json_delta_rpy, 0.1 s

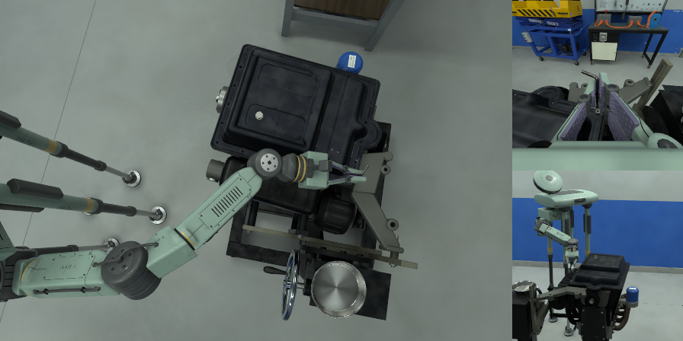R 508 833 1029, 59 75 -31, 79 -62 0, 4. Camera 476 552 1885, -14 9 -99, 56 83 0

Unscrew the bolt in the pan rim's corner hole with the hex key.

{"arm": {"position": {"x": -0.8, "y": 0.5, "z": -0.6}, "rotation": {"roll": 0.1, "pitch": 0.0, "yaw": -2.2}, "grip": 0.00}}
